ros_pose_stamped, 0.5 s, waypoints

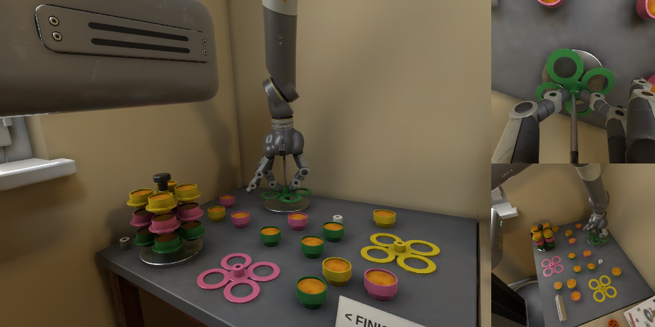R 660 149 66, 11 7 -99, -43 90 1, 15, tips 0 -19 175, 30 106 172, 0 19 178, -30 95 176. Camera -59 -277 324, 76 61 -22, 61 -79 -8
pose: {position: {x: 0.6602, y: 0.1494, z: 0.0661}, orientation: {x: -0.221, y: 0.973, z: 0.019, w: 0.063}}
gripper: {position: 0.0148}
thumb: {thumb_x: 0.0000, thumb_y: -0.0193, thumb_z: 0.1752}
index: {index_x: 0.0303, index_y: 0.1059, index_z: 0.1717}
middle: {middle_x: 0.0000, middle_y: 0.0188, middle_z: 0.1778}
ring: {ring_x: -0.0303, ring_y: 0.0946, ring_z: 0.1764}

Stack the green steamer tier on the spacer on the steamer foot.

pose: {position: {x: 0.6515, y: 0.1487, z: 0.0826}, orientation: {x: -0.212, y: 0.975, z: 0.018, w: 0.063}}
gripper: {position: 0.0252}
thumb: {thumb_x: 0.0000, thumb_y: -0.0239, thumb_z: 0.1753}
index: {index_x: 0.0303, index_y: 0.1067, index_z: 0.1718}
middle: {middle_x: 0.0000, middle_y: 0.0249, middle_z: 0.1783}
ring: {ring_x: -0.0303, ring_y: 0.0945, ring_z: 0.1765}
